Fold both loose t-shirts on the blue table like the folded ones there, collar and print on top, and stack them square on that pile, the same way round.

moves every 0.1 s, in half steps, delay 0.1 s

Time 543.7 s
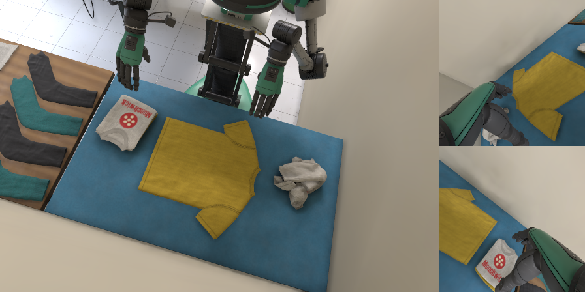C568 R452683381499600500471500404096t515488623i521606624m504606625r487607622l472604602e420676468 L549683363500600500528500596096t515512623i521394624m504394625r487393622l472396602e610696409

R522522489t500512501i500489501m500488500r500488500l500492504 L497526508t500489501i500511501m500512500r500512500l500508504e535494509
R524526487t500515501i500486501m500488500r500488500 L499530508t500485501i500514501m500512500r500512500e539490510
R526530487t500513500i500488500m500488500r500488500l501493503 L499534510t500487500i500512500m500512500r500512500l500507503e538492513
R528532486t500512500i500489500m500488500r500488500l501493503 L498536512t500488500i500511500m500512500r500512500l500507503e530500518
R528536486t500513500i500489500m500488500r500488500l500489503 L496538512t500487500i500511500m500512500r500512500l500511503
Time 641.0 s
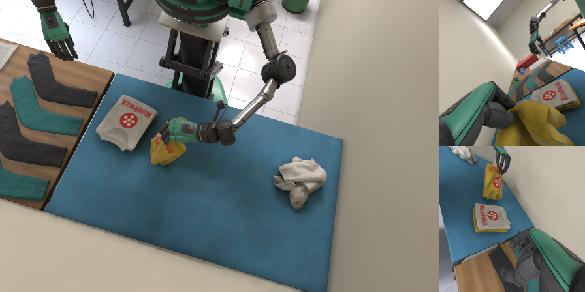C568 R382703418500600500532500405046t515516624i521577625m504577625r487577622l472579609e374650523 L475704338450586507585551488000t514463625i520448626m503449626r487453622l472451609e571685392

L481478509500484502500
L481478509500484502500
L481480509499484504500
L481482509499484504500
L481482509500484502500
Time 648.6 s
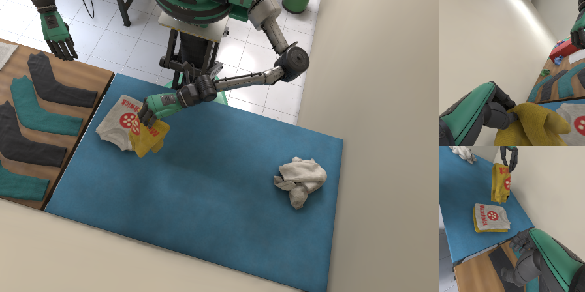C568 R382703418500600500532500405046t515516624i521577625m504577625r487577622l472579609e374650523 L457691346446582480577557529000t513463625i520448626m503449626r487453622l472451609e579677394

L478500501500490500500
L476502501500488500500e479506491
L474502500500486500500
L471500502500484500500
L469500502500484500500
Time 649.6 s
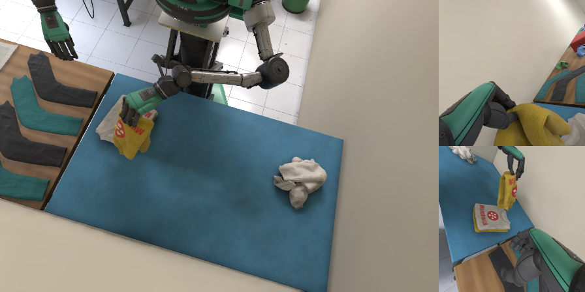C568 R382703418500600500532500405046t515516624i521577625m504577625r487577622l472579609e374650523 L442692345453582467567557548000t513463625i520448626m503449626r487453622l472451609e561687390

L464500501500482500500
L464502501500480500500
L464502501500480500500
L464502499500482500500
L462502501498482500500t506466484e448502499
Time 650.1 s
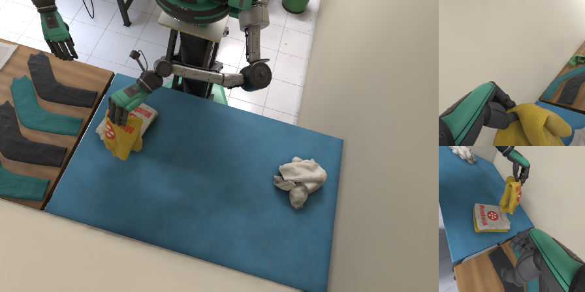C568 R382703418500600500532500405046t515516624i521577625m504577625r487577622l472579609e374650523 L433692345459582460558557558000t513463625i520448626m503449626r487453622l472451609e549691389

L464502501498482500500
L465500501500482500500
L468502500500484500500
L468500500500484500500
L470500500500486500500
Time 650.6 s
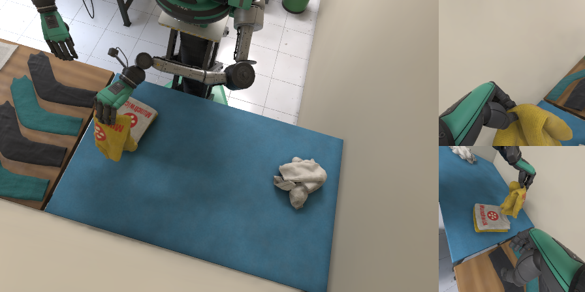C568 R382703418500600500532500405046t515516624i521577625m504577625r487577622l472579609e374650523 L423693345466582454548557566000t513463625i520448626m503449626r487453622l472451609e534691390

L472500500500486500500
L476502501500488500500
L478500501498488500500
L480500499498490500500
L484498502500492500500
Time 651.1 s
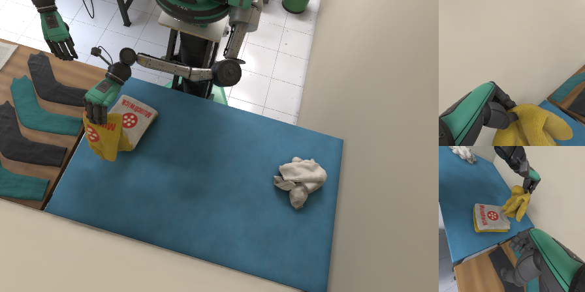C568 R382703418500600500532500405046t515516624i521577625m504577625r487577622l472579609e374650523 L416693344472582450540557572000t513463625i520448626m503449626r487453622l472451609e523691392

L492500501
L498500500500498500500
hold
hold
hold
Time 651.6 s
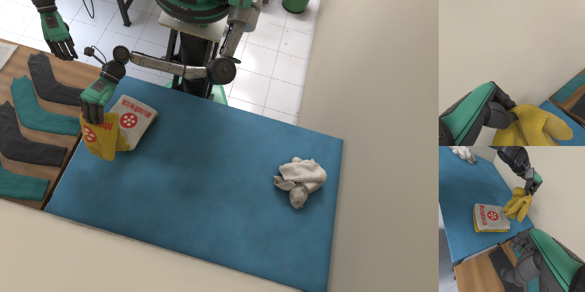C568 R382703418500600500532500405046t515516624i521577625m504577625r487577622l472579609e374650523 L414693344474582449537557573000t513463625i520448626m503449626r487453622l472451609e519690393

hold
hold
hold
hold
hold
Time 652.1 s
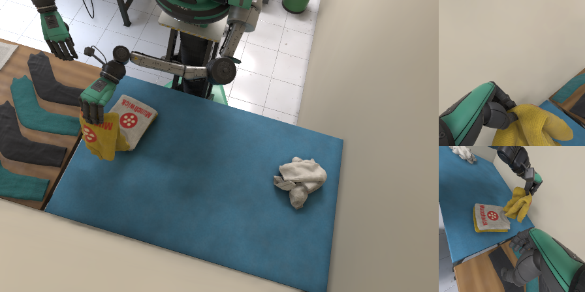C568 R382703418500600500532500405046t515516624i521577625m504577625r487577622l472579609e374650523 L414693344474582449537557573000t513463625i520448626m503449626r487453622l472451609e519690393

hold
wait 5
L502498502502500498500
L501498504506500497500
L501498506510500497500
L503500506511500495500
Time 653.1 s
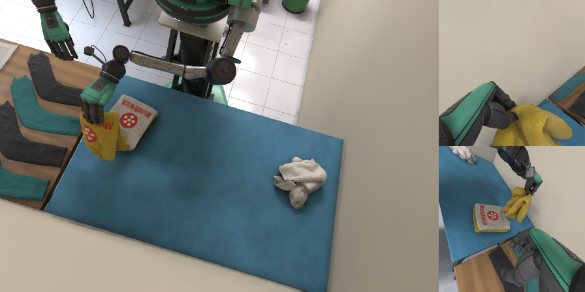C568 R382703418500600500532500405046t515516624i521577625m504577625r487577622l472579609e374650523 L414693345475583451538555574000t513463625i520448626m503449626r487453622l472451609e519690393

L503500505511500493500
L503498505513500494500
L505498507513500494500
L505498509515500492500
L503500508515500492500
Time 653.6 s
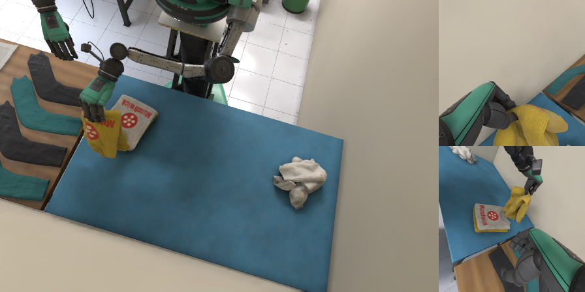C568 R382703418500600500532500405046t515516624i521577625m504577625r487577622l472579609e374650523 L416694347480590461541543581000t513463625i520448626m503449626r487453622l472451609e516688393

L503500508515500492500e490482497
L505500509517500492500e495472491
L505498509518500490500e495466489
L505498509518500490500e493464489
L505500509519500493500e497464490
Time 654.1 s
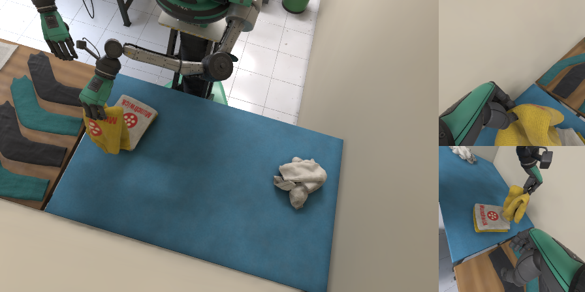C568 R382703418500600500532500405046t515516624i521577625m504577625r487577622l472579609e374650523 L417694350487596474543529585000t513463625i520448626m503449626r487453622l472451609e515682391

L505500511519500493500e497462490
L505500509518500490500e495462493
L505498509518500490500e493464495
L503498508517500492500e495466495
L505500509517500492500e492470497
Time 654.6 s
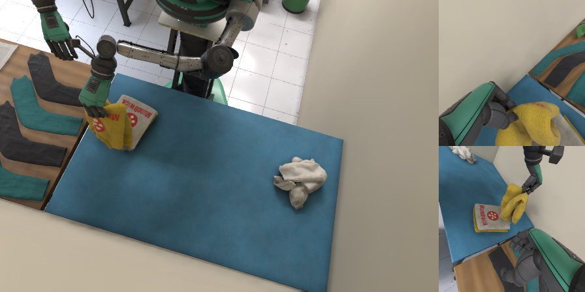C568 R382703418500600500532500405046t515516624i521577625m504577625r487577622l472579609e374650523 L418695353496599491545510589000t513463625i520448626m503449626r487453622l472451609e514673389

L505500507517500492500e490478501
L503500506515500492500
L503500508515500492500e489482505
L503500508515500494500e492478503
L503500506513500494500e492480503
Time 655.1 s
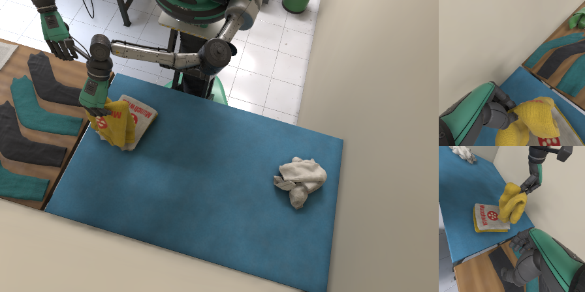C568 R382703418500600500532500405046t515516624i521577625m504577625r487577622l472579609e374650523 L420695355504600507545492589000t513463625i520448626m503449626r487453622l472451609e511665390

L505502507513500494500
L503500505511500495500e492482501
L501498504509500495500
L501498504509500495500
hold
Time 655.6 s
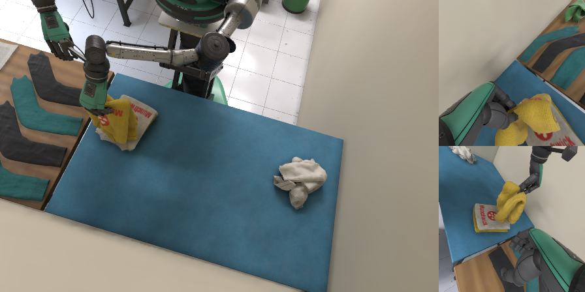C568 R382703418500600500532500405046t515516624i521577625m504577625r487577622l472579609e374650523 L420695357509598517544481588000t513463625i520449626m503449626r487453622l472451609e508662391

hold
hold
hold
L502500500
hold
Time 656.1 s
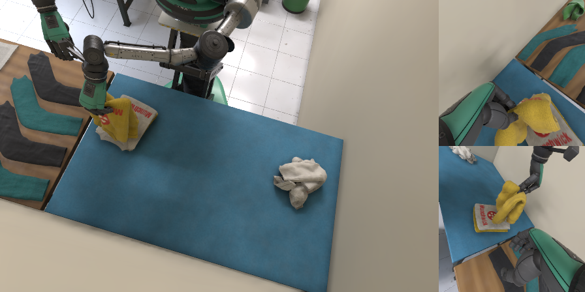C568 R382703418500600500532500405046t515516624i521577625m504577625r487577622l472579609e374650523 L420695358509598519544479587000t513463625i520449626m503449626r487453622l472451609e508662391

hold
hold
hold
hold
hold
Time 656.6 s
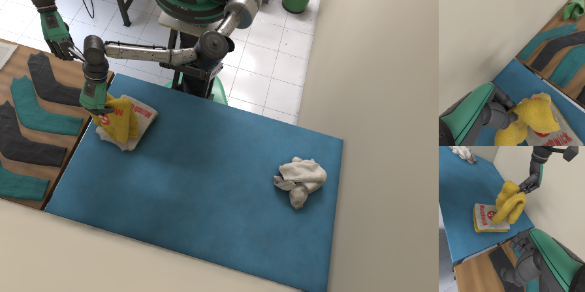C568 R382703418500600500532500405046t515516624i521577625m504577625r487577622l472579609e374650523 L421696358509598519544479587000t513463625i520449626m503449626r487453622l472451609e508662391

hold
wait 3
R504500499 L504498499 B500499499
R508500497500498500500 L512498498500498500500e515496494 B501498497
R515498494 L521500497 B502496495
R521500491500498500500 L527500496500498500500 B504493493
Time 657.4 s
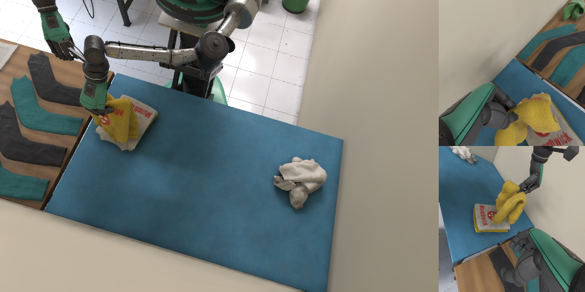C568 R383703418500600500532500405046t515516624i521577625m504577625r487577622l472579609e374650523 L421695357509598519544479588000t513463625i520449626m503449626r487453622l472451609e509662390

R528502490500496500500 L535500495500496500500 B505491491
R532500488500494500500 L539498493500494500500 B505490488
R536500485500494500500 L547500493 B505489487
R542498486500494500500 L556498492500494498500 B506487486
R545498484500494500500 L558498492500494498500 B507486485
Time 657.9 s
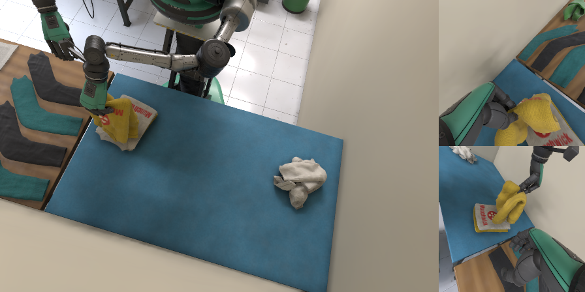C568 R383703417500600500533500405046t515516624i521577625m504577625r487577622l472579609e366651523 L421696357509598518544480587000t513463625i520449626m503449626r487453622l472451609e510665383

R543500482500494500500 L558500492502494500500 B507486484
R543502482500494500500 L556500490502494500500e555504485 B507486484
R545500484500494500500 L558500490500494498500 B507486484
R544498486500494500500 L558498492500494498500 B507487485
R540498485500494500500 L551498493500494500500 B506488486
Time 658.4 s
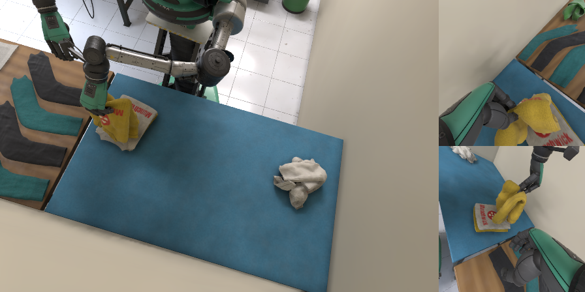C568 R382704417500600500532500405046t515516624i521577625m504577625r487577622l472579609e358654522 L421696357509598518544480587000t513463625i520449626m503449626r487453622l472451609e510666377

R536500487500494500500 L547498493500494500500 B505489487
R532500488 L541498494 B505491489
R525498491500496500500 L533498497502496498500 B504492491
R519498493 L525500497 B503494493
R513498496 L516500498 B502496495
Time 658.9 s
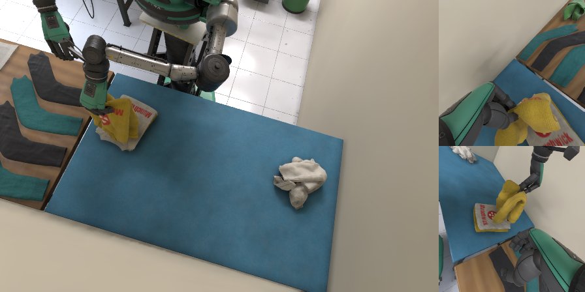C568 R382703418500600500532500405046t515516624i521577625m504577625r487577622l472579609e350657521 L421695357509598518544479588000t513463625i520449626m503449626r487453622l472451609e510668374

R506500499
L504498499
R502500500
R502498500 L502498500
hold
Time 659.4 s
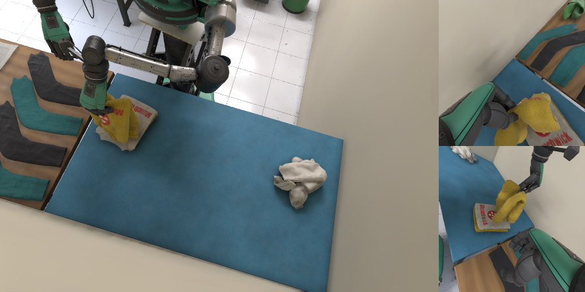C568 R383703418500600500532500405046t515516624i521577625m504577625r487577622l472579609e349658520 L421695357510598519544479587000t513463625i520449626m503449626r487453622l472451609e510668373

hold
hold
hold
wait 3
L497498495
L493498489
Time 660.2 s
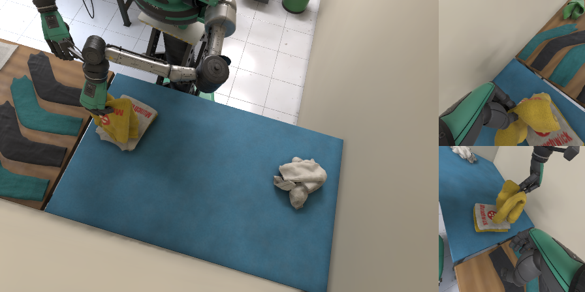C568 R383703418500600500532500405046t515516624i521577625m504577625r487577622l472579609e349658520 L421695357510598519544479587000t513463625i520449626m503449626r487453622l472451609e510668373

L492498485
L492498483
L490498482
L491498481
L489498480498500502500
